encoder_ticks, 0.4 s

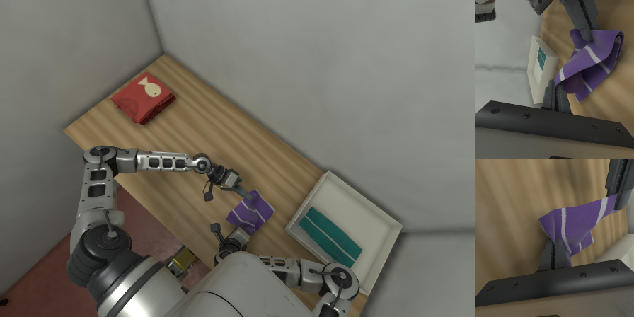R joints 69 7 -115 125 -155 94 39, 291 31 830, 54 14 -83, 84 -9 54, 4. L joints 35 57 -62 110 -65 34 -157, 390 75 887, 16 -89 -42, -8 41 -91, 3. Torso joints 419. Base. Camera 224 61 1653, 31 16 -94, 63 -77 8
2833,2129,743,3465,286,3114,2494,4,2443,2695,1346,3303,1309,2432,259,3,419,0,0,2048

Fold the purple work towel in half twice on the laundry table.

2831,2136,738,3472,265,3109,2506,0,2510,2672,1323,3299,1275,2507,308,5,419,0,0,2048
